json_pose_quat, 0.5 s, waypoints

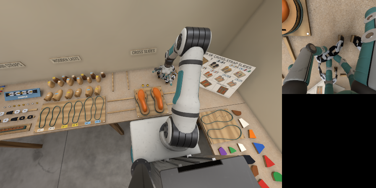R 607 -139 66, 0 0 -100, 60 -80 0, 26, tips 0 -21 147, 110 -36 131, 12 17 146, -12 17 147, -106 -34 135. Base. Camera 9 176 862, 48 -7 -87, -15 -99 0
{"arm": {"position": [0.607, -0.139, 0.066], "rotation": [0.002, -0.948, -0.319, 0.002], "gripper": 0.026, "thumb": [0.000, -0.021, 0.147], "index": [0.110, -0.036, 0.131], "middle": [0.012, 0.017, 0.146], "ring": [-0.012, 0.017, 0.147], "little": [-0.106, -0.034, 0.135]}, "base": [0.000, 0.000, 0.000]}

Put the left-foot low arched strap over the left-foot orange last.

{"arm": {"position": [0.599, -0.126, 0.104], "gripper": 0.011, "thumb": [0.000, -0.016, 0.144], "index": [0.101, -0.033, 0.138], "middle": [0.011, 0.014, 0.145], "ring": [-0.011, 0.012, 0.145], "little": [-0.105, -0.034, 0.136]}}
